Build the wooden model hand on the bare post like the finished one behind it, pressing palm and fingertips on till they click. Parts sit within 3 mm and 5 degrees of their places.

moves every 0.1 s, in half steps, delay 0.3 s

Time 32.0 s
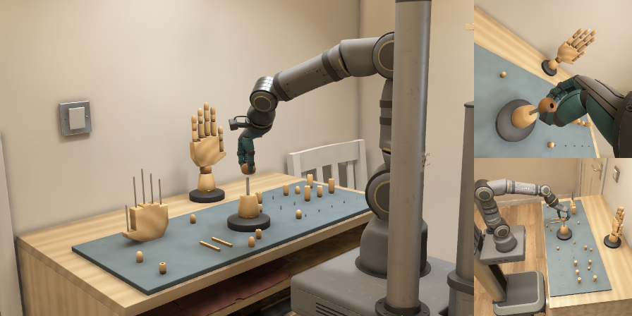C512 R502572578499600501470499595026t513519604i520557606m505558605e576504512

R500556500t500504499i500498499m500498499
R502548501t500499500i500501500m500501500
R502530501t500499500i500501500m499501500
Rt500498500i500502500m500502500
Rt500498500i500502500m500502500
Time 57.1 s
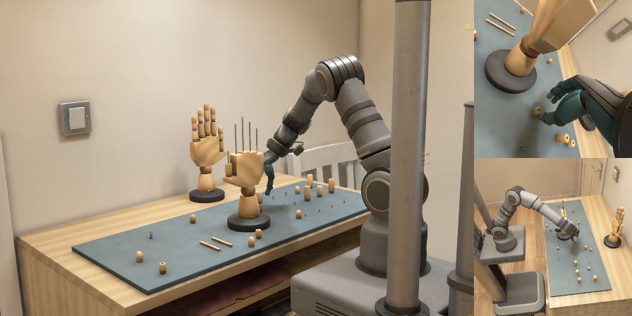C512 R510597604500600500400500491028t513519605i520559606m506559605e552516541

R501514503
R501528503t500504500i500496500m500497500
R501538503t500506500i500494500m500494500
R502534501i500493500
R502522501t500505500i500493500m500494500
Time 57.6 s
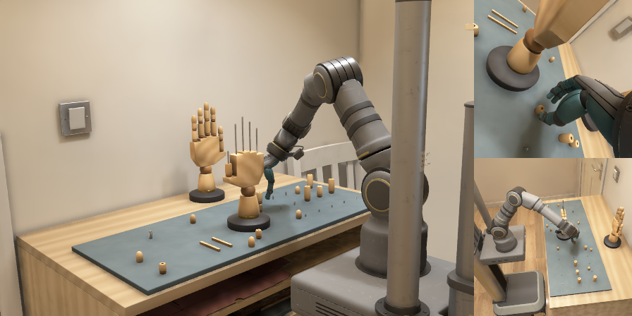C512 R510600604500600500400500490028t513519605i520559606m506559605e551517542

Rt500504500i500493500m500494500
R500502500t500505500i500493500m500494500
Rt500505500i500493500m500494500
Rt500502499m500498499
Rt500506498i499496498m500497498
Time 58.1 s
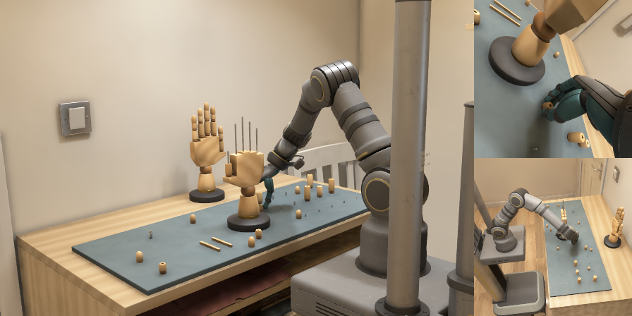C512 R510605604500600500400500490012t513526605i520549606m506551606e550519544

Rt501510496i498495497m499496497
Rt502513496m499495497
hold
R500494500t502511497i498494498
R500472500499502502500t501510497i498493497
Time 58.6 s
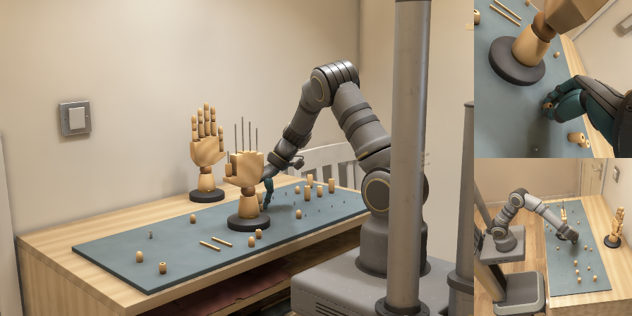C512 R510605604500600500400500490008t512527604i520546606m505549605e550519544

R499442497499506502500
R496410492500510500500
R491388484500514500500e524462443
R486378474500518500500
R482376466500520500500
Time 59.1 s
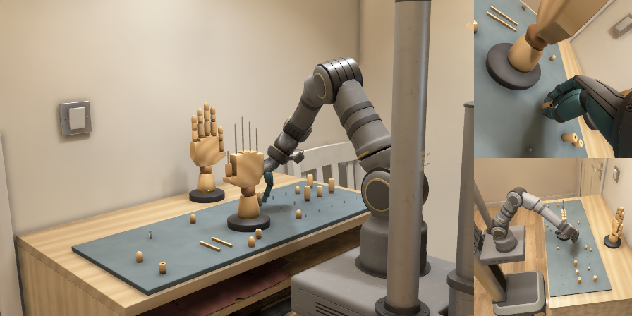C512 R510599604499600500400499492007t512528604i520547606m505548605e551517542

R480376464500522500500
R479378461500522500500
R479380461498522499500
R479380461498522499500
R479378461497522501500
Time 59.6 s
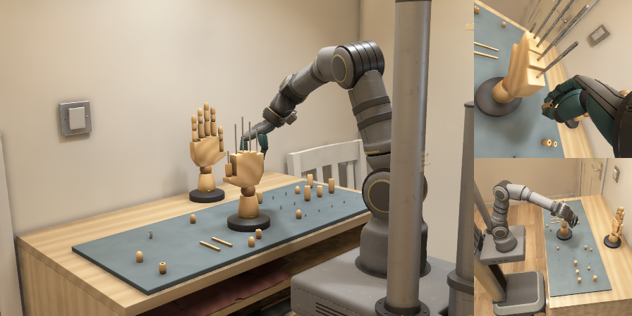C512 R506571597500600500400500507007t512528604i520547605m505548605e559509528

R477378461499522502500
R476380458500522500500
R472388452500522500500
R463416433498524499500
R455454415497524501500
